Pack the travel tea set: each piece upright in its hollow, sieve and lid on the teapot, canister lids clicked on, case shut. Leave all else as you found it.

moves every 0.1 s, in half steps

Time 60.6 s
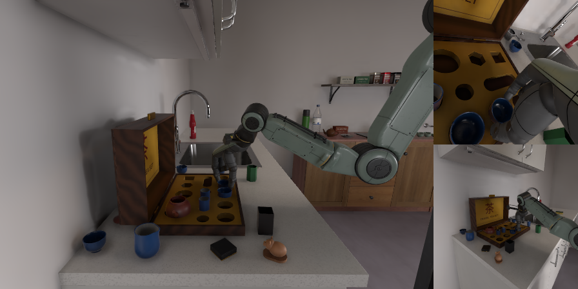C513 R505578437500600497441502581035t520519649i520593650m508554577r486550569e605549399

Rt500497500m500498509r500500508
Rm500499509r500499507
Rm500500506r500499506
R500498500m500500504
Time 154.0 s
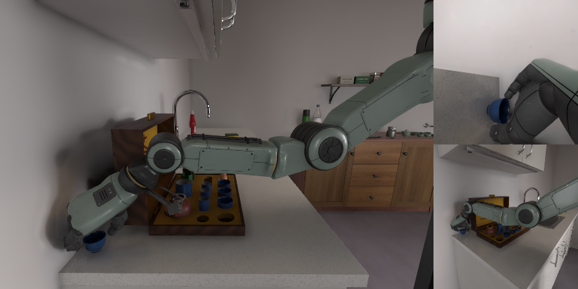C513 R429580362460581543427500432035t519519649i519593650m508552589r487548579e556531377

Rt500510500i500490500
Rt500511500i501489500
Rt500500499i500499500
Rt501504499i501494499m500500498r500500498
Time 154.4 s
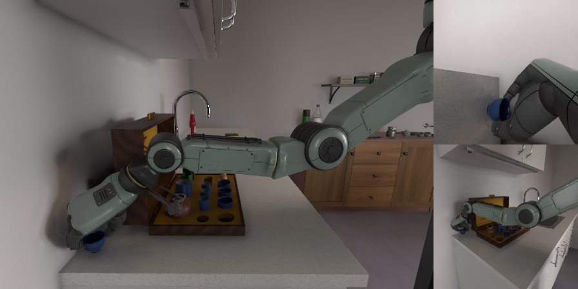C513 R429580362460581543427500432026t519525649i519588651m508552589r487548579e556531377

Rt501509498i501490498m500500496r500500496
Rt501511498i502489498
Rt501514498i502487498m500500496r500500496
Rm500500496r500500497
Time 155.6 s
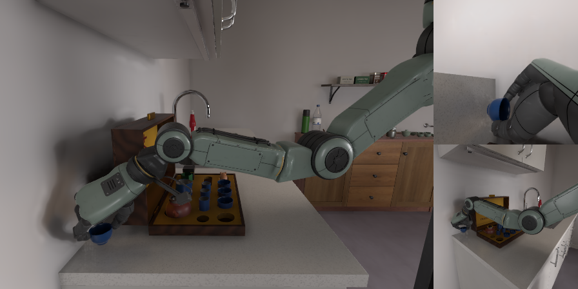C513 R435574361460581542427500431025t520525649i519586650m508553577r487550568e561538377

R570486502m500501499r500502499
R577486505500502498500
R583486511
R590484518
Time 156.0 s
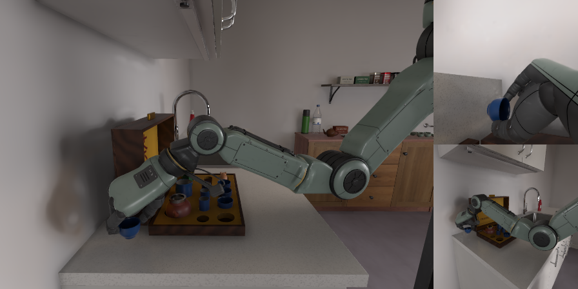C513 R452571362460582542427500431026t520525649i519586650m508554576r486552567e573551378

R596484524500500496500
R601484529
R601484535
R600486542500502498500
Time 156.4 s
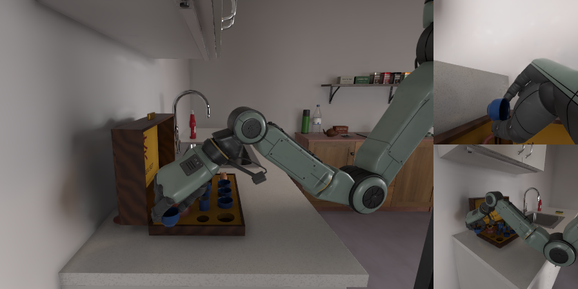C513 R474567368460582541428500431026t520525649i519586650m508554576r486552567e588562382

R596488546
R595490552
R591492554
R583504551
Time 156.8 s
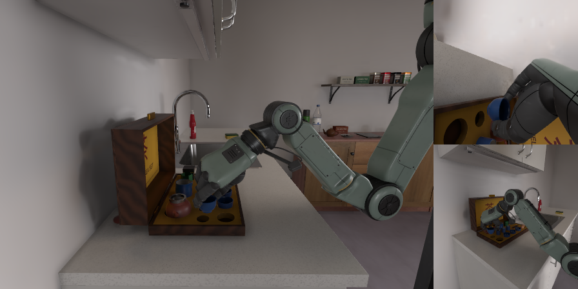C513 R495564379460582541427499431026t520525649i519586650m508554576r486552567e603569388

R570518544
R543530528
R517532513
R502520504
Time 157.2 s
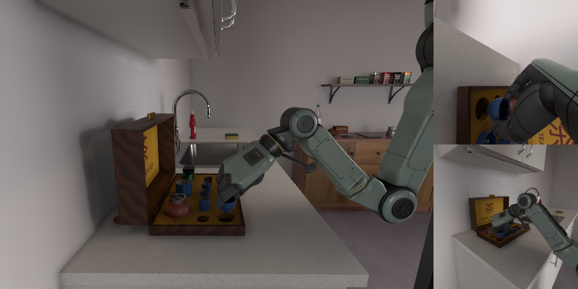C513 R505570385461582541427500431026t520525649i519586650m508554576r486552567e614573390

hold
hold
R500500500
R500502500500500498500
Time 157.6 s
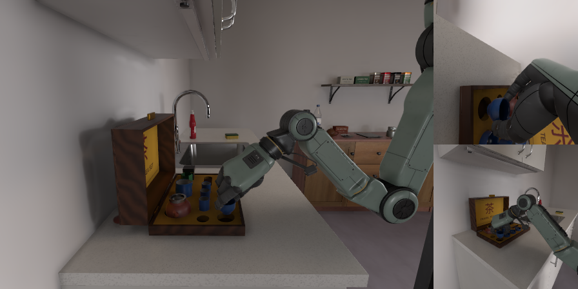C513 R505571385461582542427500432026t520525649i519586650m508554576r486552567e615573390

R498512498500500496500
R496520498500500496500
R498522498
R500520500
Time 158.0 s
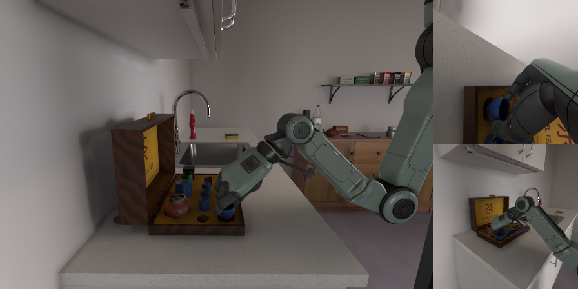C513 R505574385463583541427502432026t520525649i519586650m508554576r486552567e615573390

R500520500
R500518500t499513498
R500510500
hold
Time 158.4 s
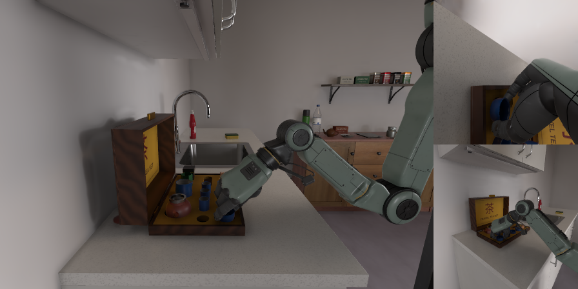C513 R505578385463583541427502432026t519525649i519586650m508554576r486552567e617573391

R500500500
hold
Rt501509499i501491499
Rt500503500i500497500
Rt500499500i500501500
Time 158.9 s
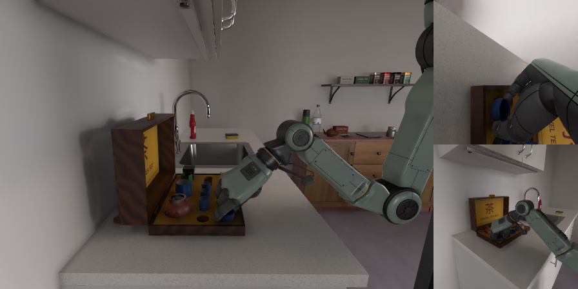C513 R505578385463583541427502432026t518525649i519587650m508554576r486552567e617573391

hold
Rt500499500i500501500
Rt500499500
Rt500497500i500503500
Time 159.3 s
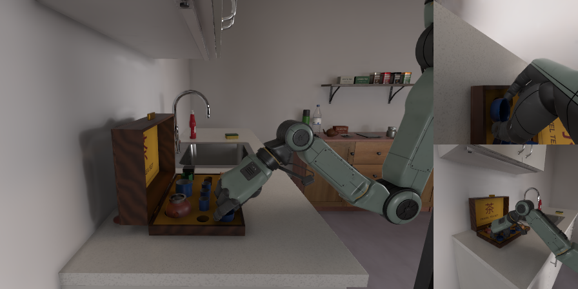C513 R505578385463583541427502432029t518523649i519589650m508554576r486552567e617573391

Rt500494500i500507500m500499505r500498504
Rt501495500i500506500m500499507r500498506
Rm500500507r500499506
Rm500500507r500499507
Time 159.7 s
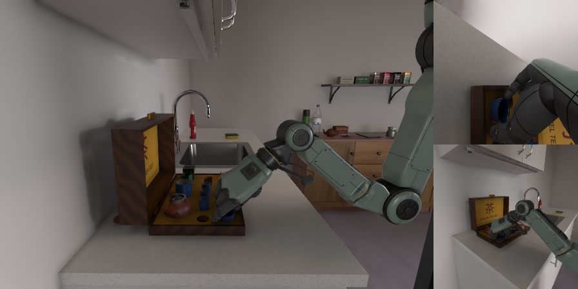C513 R505578385463583541427502432037t519518649i519595650m508553583r487550573e617573391

Rm500500507r500499506
R500498500r500498505
R500490500r500499503
R500480500
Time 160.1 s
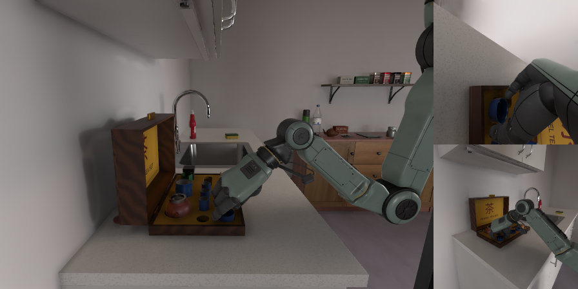C513 R505576385463583541427502432037t519517649i519595650m508553589r487548579e616573391

R500470500
R496458502t500498500i500502500
R487440511503494506500t500495500i500505500
R476426520505486512500t500492500i500508500
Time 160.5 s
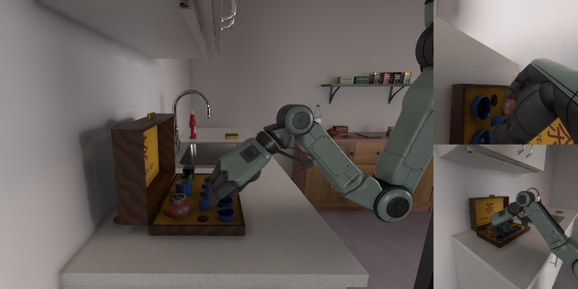C513 R503565387459581541430500429042t519514649i519598650m508553589r487548580e611572391

R465428531507480515500
R455434540508476521500
R452440544508474523500
R452440544510474523500
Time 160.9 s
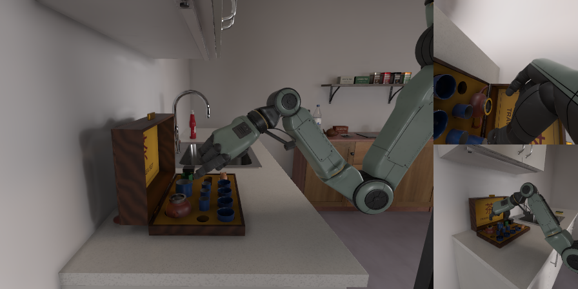C513 R492550395440571536444495417049t520509649i519603650m508553589r487548580e602569395

R451438542510476523500
R451440542510476523500
R450440544510474523500
R452440544508474523500
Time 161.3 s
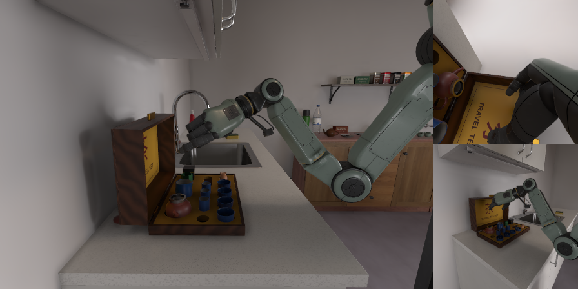C513 R480536404422556528463494407049t519509649i519603650m508553589r487548580e593564403

R452440544508474523500
R450440544510474523500
R450440544510474523500
R450442544510476523500
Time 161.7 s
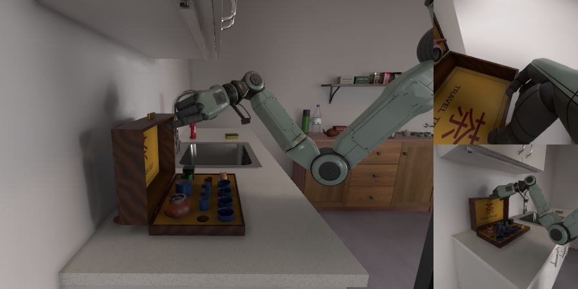C513 R468522413409540514483496402049t519509649i519603650m508553589r487548580e583556413

R452442544508476523500
R457450540508478521500
R470480527505484516500
R483506514503492508500
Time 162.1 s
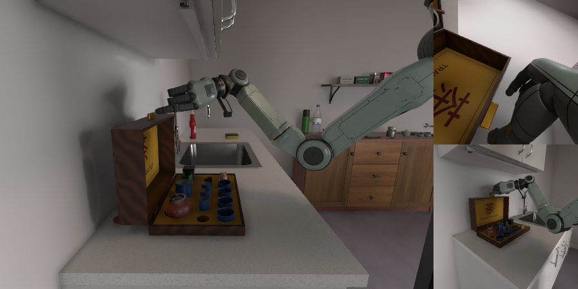C513 R460514420404527502498499400049t519509649i519603650m508553589r487548580e575548422

R494510505
hold
hold
hold
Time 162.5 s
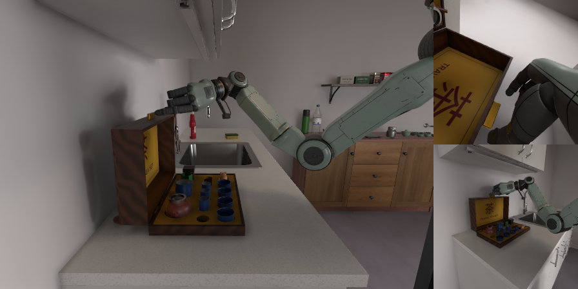C513 R460515420404526502498500400049t519509649i519603650m508553589r487548580e575548422

R488504501
R476508500500498500500
R470510499
R470510499
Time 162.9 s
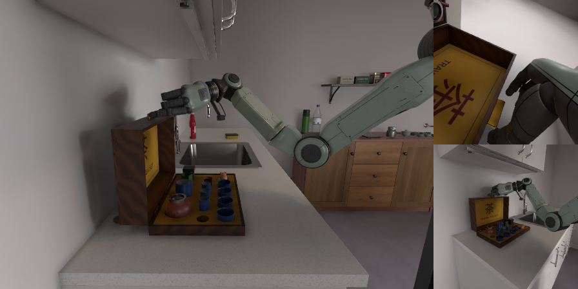C513 R454516420404526501499500400049t519509649i519603650m508553589r487548580e573546422

R476508500
R482504500
hold
R498500500
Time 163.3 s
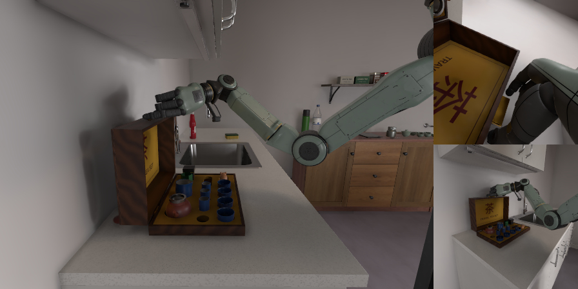C513 R451517420404526501499500400049t519509649i519603650m508553589r487548580e571544422

Rt500502500i500499500
Rt500505500i500496500
Rt500508500i500492500
Rt500510500i500490500
Rt500511500i500489500
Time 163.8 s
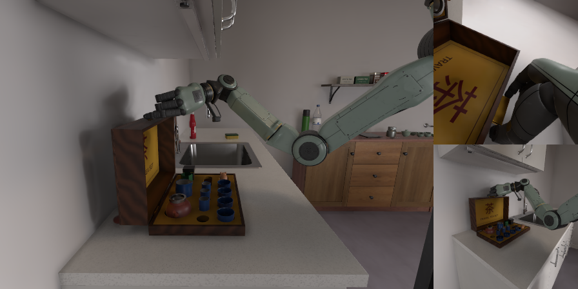C513 R451517420404526501499500400036t519518649i519594650m508553589r487548580e571544422

Rt500510500i500489500
Rt501502499i501495499
Rt501513497i502484497m500500498r500500497
Rt502525495i504473494m500500496r500500496
Rt502530494i504470493
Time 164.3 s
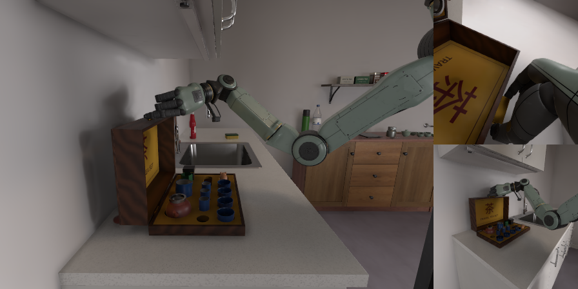C513 R451517420404526501499500400033t519520648i519591650m508553587r487549577e571544422

Rt503532493i505469492m500500496r500500497
Ri505469492m500500496r500500497
Rm500500496r500500497
Rt502531493i504468492m500500496r500501497
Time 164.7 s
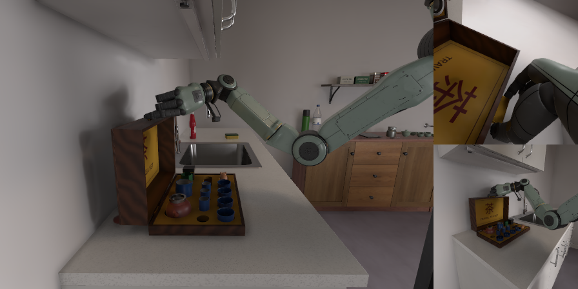C513 R451517420404526501499500400032t520521649i520591650m508553582r487549573e571544422

Rm500500496r500501497
R504500500
R520498500m500500497r500501497
R540498501
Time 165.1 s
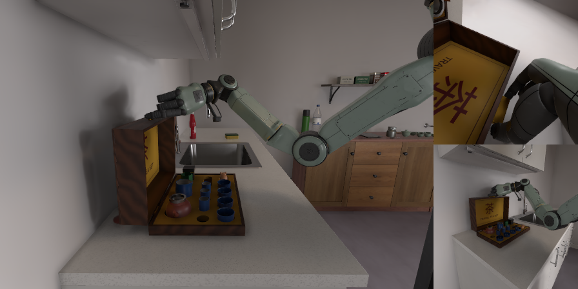C513 R452517420404526501499500400032t519521649i519591650m508553578r487550570e572545422

R562500501m500501498r500501498
R580502499
R586510501r500501499
R586516501
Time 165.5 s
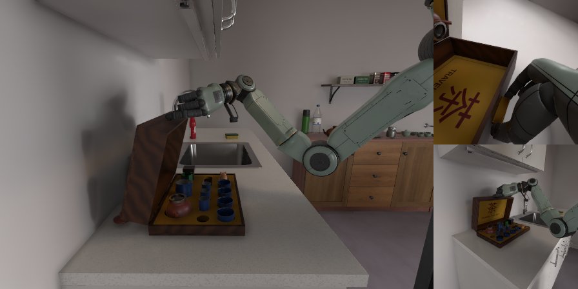C513 R469518420403526501499500400033t519521649i519591650m508554576r487551568e582553421

R584522501
R582528501502500498500
R580532501501500492500
R576538499499500488500
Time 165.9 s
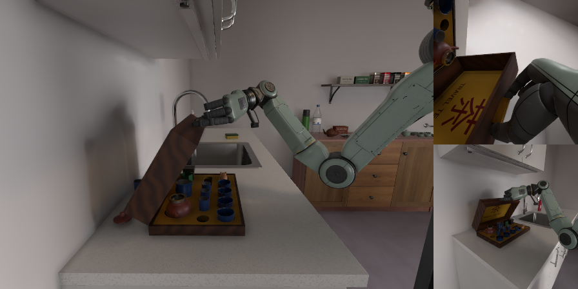C513 R487524420404528501499500400033t519521649i519591650m508554576r487551568e595562418

R572544500499498486500
R570548500501498486500
R566554500501500486500
R562558501501500484500
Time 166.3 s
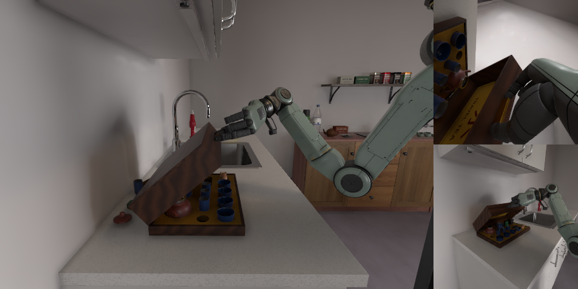C513 R503535420407537501499500400033t519521649i519591650m508554576r487551568e606568415

R556564501501500484500
R548566502499500486500
R540564501499500486500
R532558501501500488500
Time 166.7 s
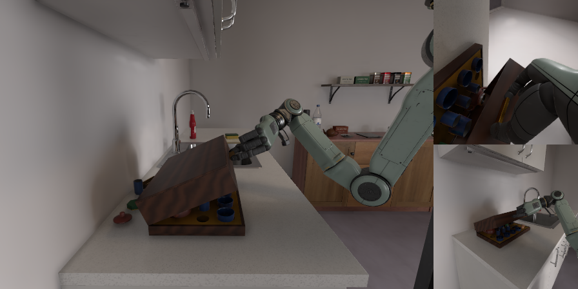C513 R514550419411546501499499400033t519521649i519591650m508554576r487551568e616572409

R526552502501500490500
R520548502501500490500
R518548502499500490500
R514544501499500492500
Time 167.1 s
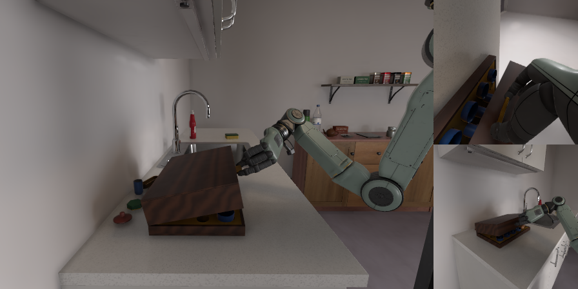C513 R519561419415552500499500400033t519521649i519591650m508554576r487551568e622574406

R510536501501500492500
R506526501
R506520501500500496500
R504518502500500496500
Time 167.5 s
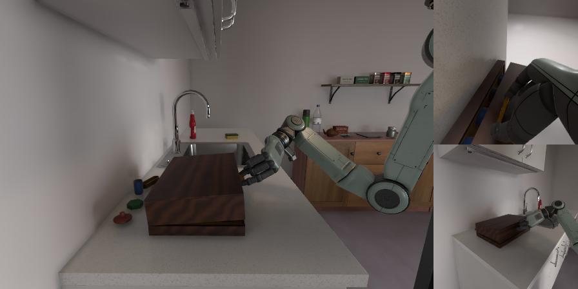C513 R521568419417555500499500400033t519521649i519591650m508554576r487551568e625574404

R502514502
R502508502
R502504502500502498500
R502504502
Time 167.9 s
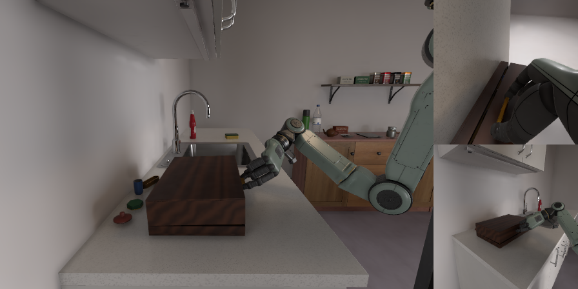C513 R521571419417556501499500400033t519521649i519591650m508554576r487551568e626574403

R502504502500500498500
R502504502
R500504502
R500502502502500498500
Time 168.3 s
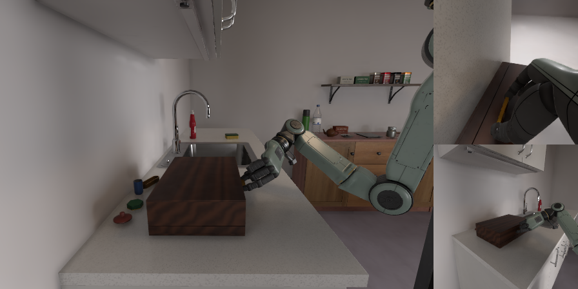C513 R521573419418557500499499400033t519521649i519591650m508554576r487551568e626575403

R500500502
R500500502
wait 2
R500500500500500500500
hold
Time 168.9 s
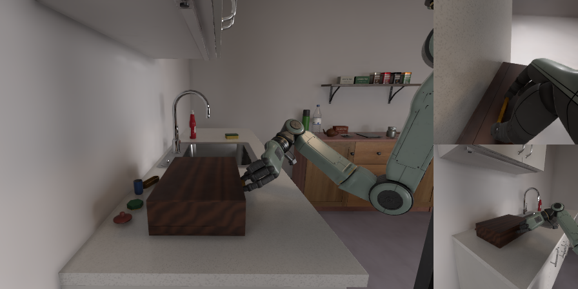C513 R521573419418557500499500400033t519521649i519591650m508554576r487551568e626574403

hold
hold
R500500500500500500500
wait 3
Rt501522496i503477496
Rt500506499i501493499
Rt500499500i500501500
hold
Rt500499500
Ri500501500
Rt500497500i500503500
Rt500493500i500507500m500499504r500499504
